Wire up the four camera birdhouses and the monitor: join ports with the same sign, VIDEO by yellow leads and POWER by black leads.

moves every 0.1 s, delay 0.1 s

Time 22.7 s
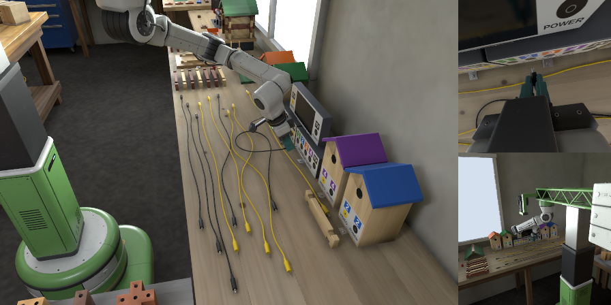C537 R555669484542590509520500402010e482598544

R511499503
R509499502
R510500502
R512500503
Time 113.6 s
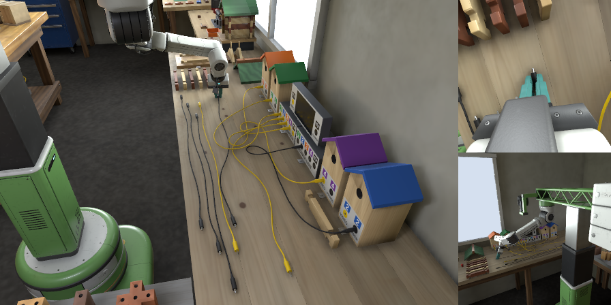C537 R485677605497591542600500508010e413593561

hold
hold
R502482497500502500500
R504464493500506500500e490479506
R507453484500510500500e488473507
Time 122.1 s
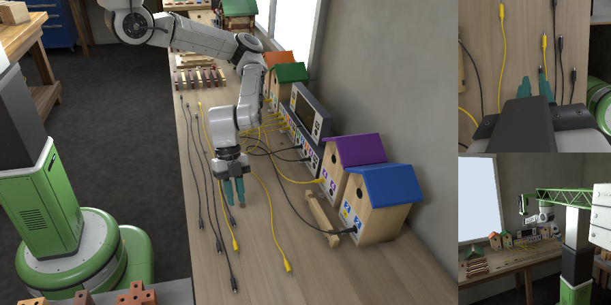C537 R503664407514591460405501469020e513591508

hold
hold
R500513500500501501496
R499527499
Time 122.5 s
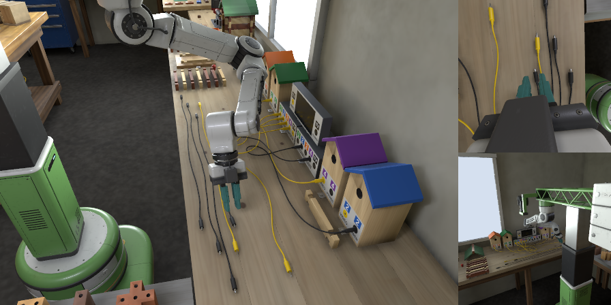C537 R502665406513591460404501471020e512592508

R499529499500501500500
R499521500
R500511500e499504499
Re501500499
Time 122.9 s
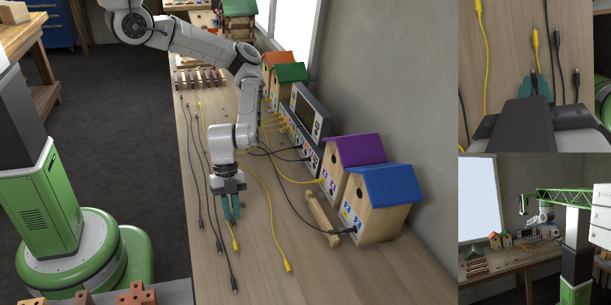C537 R501676405512591459404500473016e510597507

R500500500
R500499500500500500484
hold
hold
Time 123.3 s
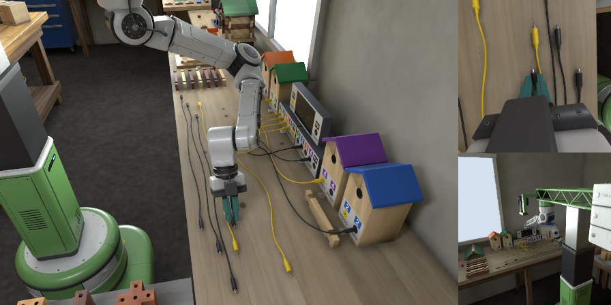C537 R501676405512591459404500473011e511597507

hold
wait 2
R504485501500496500500
R508469502500492500500
R511460503501487500500e504487504
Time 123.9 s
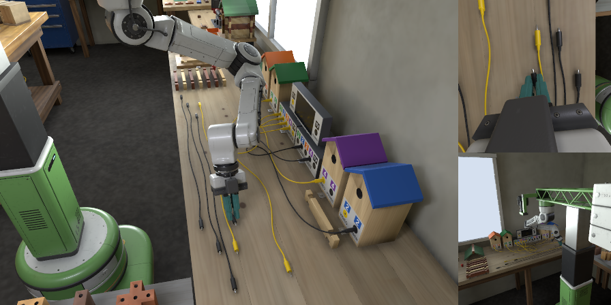C537 R503670406514591460405500467010e511595508

R511459503501483501500e505488501
R511458503501481501500e506489498
R512458504501481500500e506489497
R515459505501482500500e506487495
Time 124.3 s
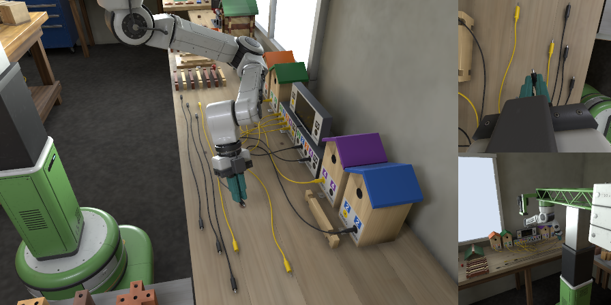C537 R508653407523591466417500444010e513590508

R519462505501482501500e507485495
R525467507501481501500
R531472509501481501500
R537480511501481501500
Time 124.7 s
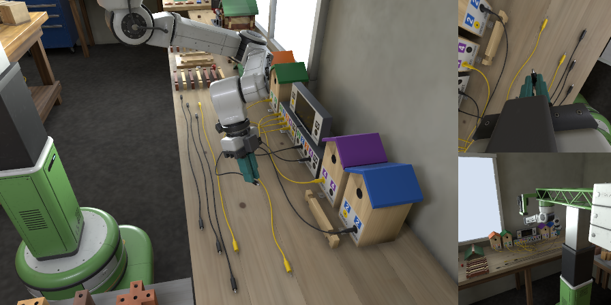C537 R518638410529592475435500424010e516585507

R540487511501481501500
R542495512501482501500e501495501
R542501512501482501500e501497500
R541508512501481501500e501500498
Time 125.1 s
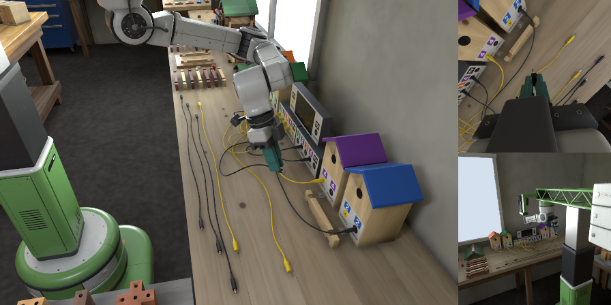C537 R536635415533593485458500409010e516583507

R539514511500481501500e500505496
R536521511500482501500
R532527510500482501500
R525533508500481501500
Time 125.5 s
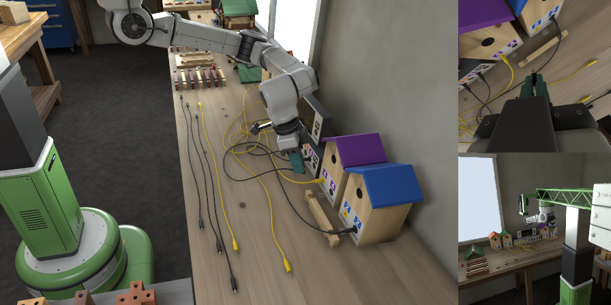C537 R551644420534594494484499401010e516587505

R521537507500481501500
R518538506500482501500e497517486
R518536506500483501500
R520529506500486500500
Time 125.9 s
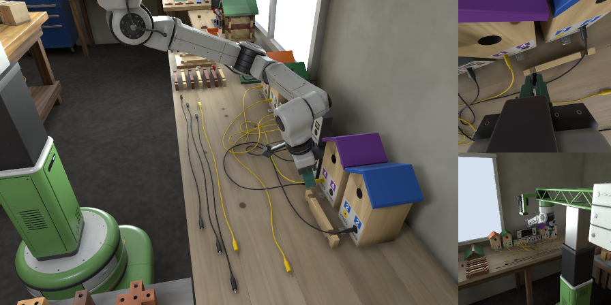C537 R559660423532595503511500401010e514594499

R521520506500490500500
R515509503
hold
hold
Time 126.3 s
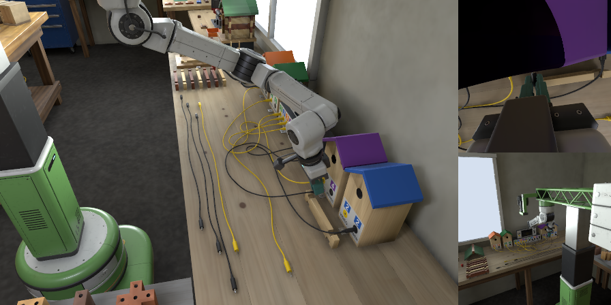C537 R566665424532595506520500402010e514597496

hold
hold
R501500501
R503501501500500499500
R504502500501500494500
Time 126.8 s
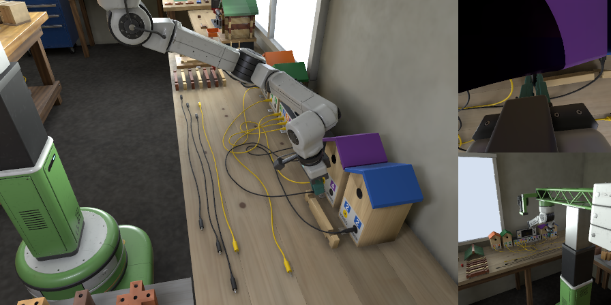C537 R566665425532594506519500402010e514597496

R503504500502500489500
R505505501502500491500
R508504502501500496500e502498498
R510502502
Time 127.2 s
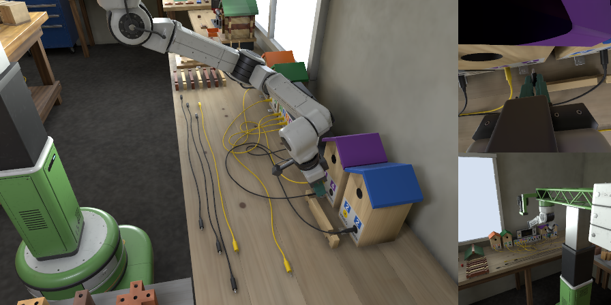C537 R568667425542590508519500402010e514597496

R510501502
R509500502
R509500502
R512500502
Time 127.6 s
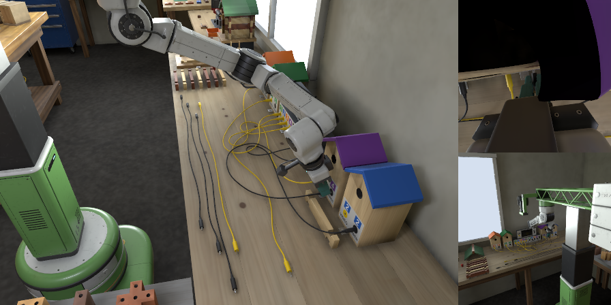C537 R571668426542591508519500402011e514597495

R515499503
hold
hold
R504499501
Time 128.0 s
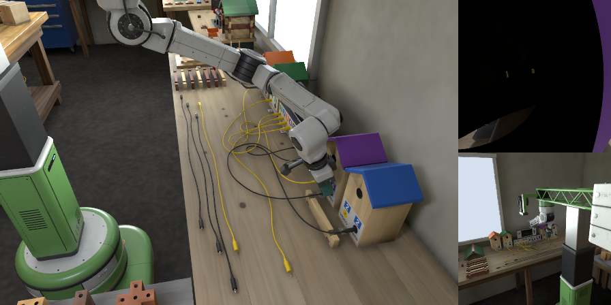C537 R573668426540591508519500402010e514597494

R498499500
R497499500
R497499500
hold
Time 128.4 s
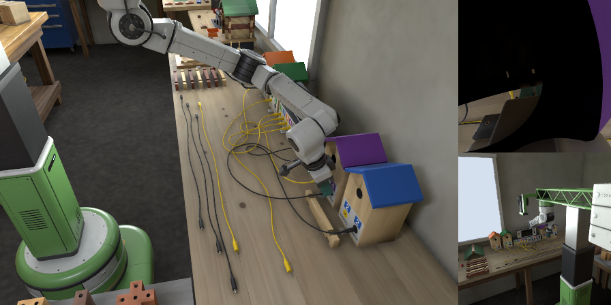C537 R573668426543590508519499402010e514597495

hold
R498499500500500501510
hold
hold
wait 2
